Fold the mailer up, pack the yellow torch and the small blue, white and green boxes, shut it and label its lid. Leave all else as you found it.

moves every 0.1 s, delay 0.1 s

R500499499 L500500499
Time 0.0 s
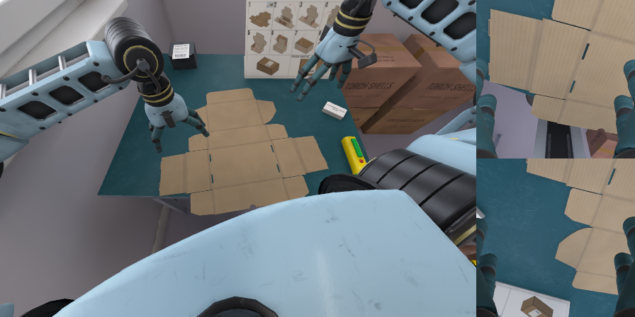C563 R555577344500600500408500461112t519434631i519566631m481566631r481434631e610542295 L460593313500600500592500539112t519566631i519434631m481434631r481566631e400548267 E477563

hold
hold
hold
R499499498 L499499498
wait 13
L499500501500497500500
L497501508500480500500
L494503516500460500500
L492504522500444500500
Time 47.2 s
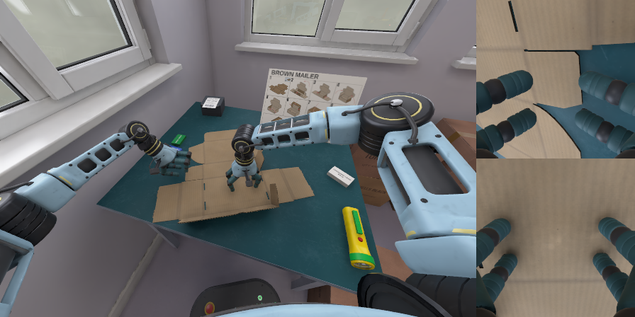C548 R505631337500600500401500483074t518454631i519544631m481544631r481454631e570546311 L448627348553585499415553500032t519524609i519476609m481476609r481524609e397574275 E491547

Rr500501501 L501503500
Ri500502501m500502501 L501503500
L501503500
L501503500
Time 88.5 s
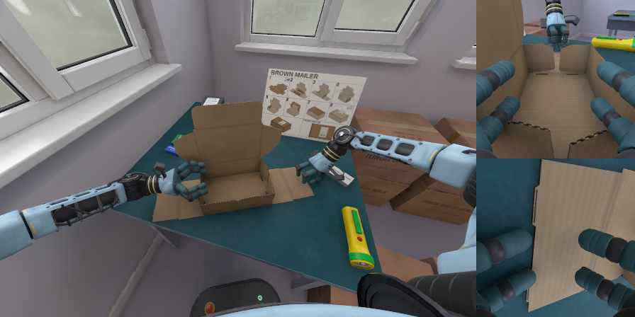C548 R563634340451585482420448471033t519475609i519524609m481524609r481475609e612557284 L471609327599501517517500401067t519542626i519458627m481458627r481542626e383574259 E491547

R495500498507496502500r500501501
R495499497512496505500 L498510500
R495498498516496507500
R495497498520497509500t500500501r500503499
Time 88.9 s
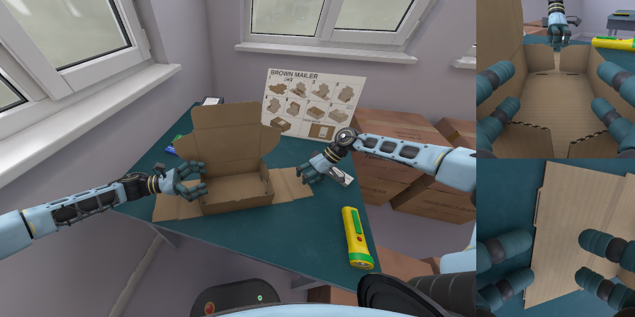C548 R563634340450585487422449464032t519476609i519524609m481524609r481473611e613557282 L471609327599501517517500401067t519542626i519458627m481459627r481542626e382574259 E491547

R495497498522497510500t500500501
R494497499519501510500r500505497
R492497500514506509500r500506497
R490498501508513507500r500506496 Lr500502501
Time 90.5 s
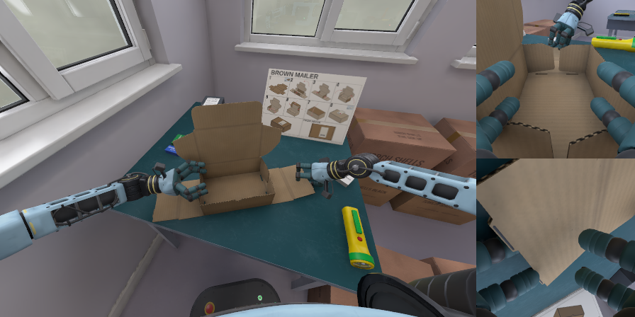C548 R561632344452579539415448500033t519475610i519524609m481524609r481479608e623558262 L471609327599501517517500401067t519542626i519458627m481458627r481542627e383574259 E491547

R498489505490514499500r500498501 Lr500502499
R494481503486509499500r500497500
R489475500484500500500t500501499 Lm500496500
R484472498486491501500
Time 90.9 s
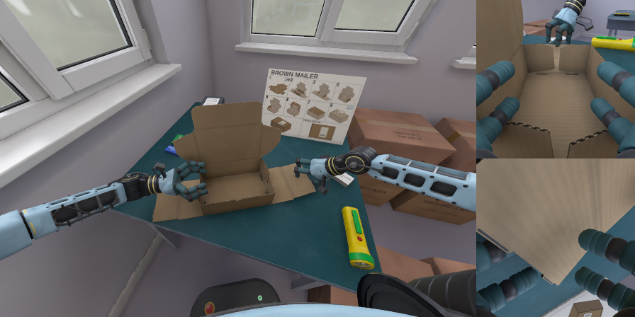C548 R560627345458584535415450517033t519475610i519524609m481524609r481477609e622558265 L471609327599501517517500401067t519542626i519458627m481458627r481542626e383574259 E491547

R481473495488484502500r500499500
R480474494490479501500 Lr500502500
R480476493492477501500t500501500
R478476493493477499500e490491523 Le503505502
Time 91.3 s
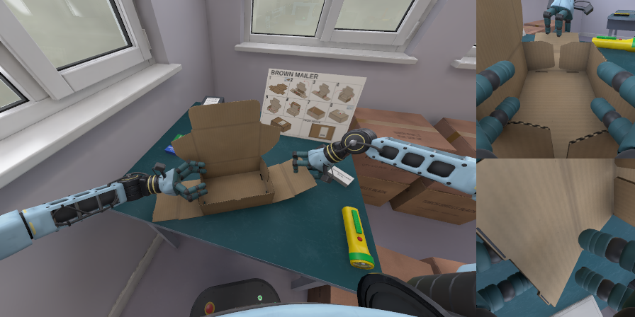C548 R555620343452586518414450509033t519475609i519524609m481524609r481476609e621556269 L471609327599501517517500401067t519542626i519458627m481458627r481542626e383574259 E491547

R475475492493477498500e487489526
R470473492493479495500
R465470492493482493500t500502499 Lr500502501
R458470491495487491500
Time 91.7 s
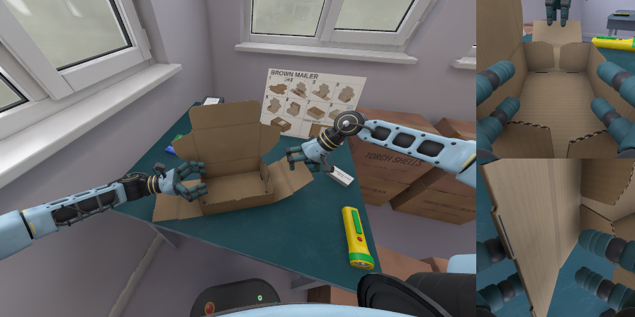C548 R547611339452588500412453491033t519475609i519524609m481524609r481476609e617554276 L471609327599501517517500401067t519542626i519458627m481458627r481542626e383574259 E491547

R451470491497492489500
R446475490500496488500
R445481491501499487500
R448488491502500488500e463479533
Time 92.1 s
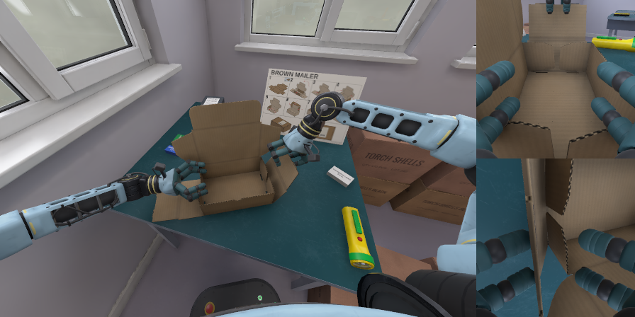C548 R532602336464593493408463484031t519477609i519524609m481524609r481476609e610548287 L471609327599501517517500401067t519542626i519458627m481458627r481542627e383574259 E491547

R452494492502500489500
R467497495502500492500t500500501
R489496498501500495500
R512491503
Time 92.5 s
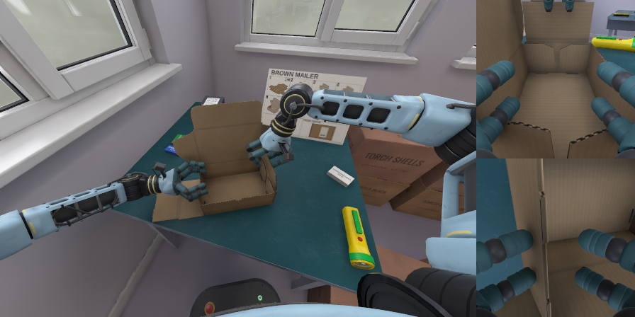C548 R519600334475597495405475483032t519476609i519524609m481524609r481476609e599542297 L471609327599501517517500401067t519542626i519458627m481459627r481542627e383574259 E491547

R532485506 Lm500495500r500501499
R543477508t500500499
R548470509
R541471508 Lr500501500
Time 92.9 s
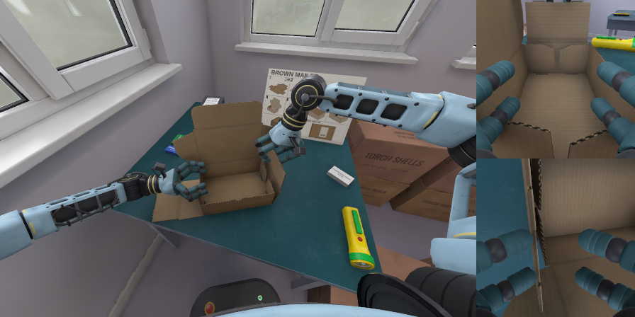C548 R528595335476597496404476483032t519476609i519524609m481524609r481476609e602542294 L471609327599501517517500401067t519542626i519458627m481459627r481542627e383574259 E491547

R527480506
hold
hold
hold
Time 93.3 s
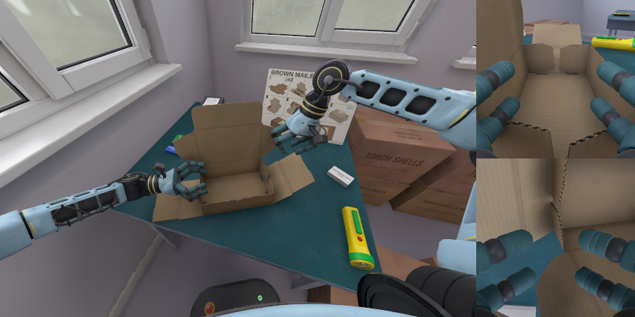C548 R537588337476597496405475483032t519476609i519524609m481524609r481476609e607542289 L471609327599501517517500401067t519542626i519458627m481458627r481541627e383574259 E491547

Lr500502500
R503502501500500500500t500496503i500503503m500504503r500497503 Lm500495500
R522510504499500504500t500488509i500512510m500513510r500488510
R543520508498500508500
R561528512498500512500t500492506
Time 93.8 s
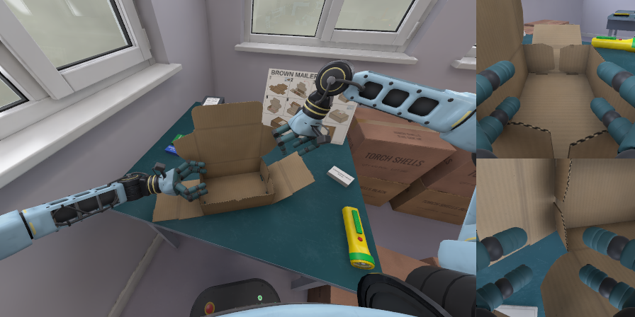C548 R540590338474597495405474483046t519469615i519531615m481531615r481469615e608542288 L471609327599501517517500401067t519542626i519458627m481458627r481541627e383574259 E491547

R569531513498500514500
R570532513498500514500
R565534512497500513500i500501500
R549539509498500511500
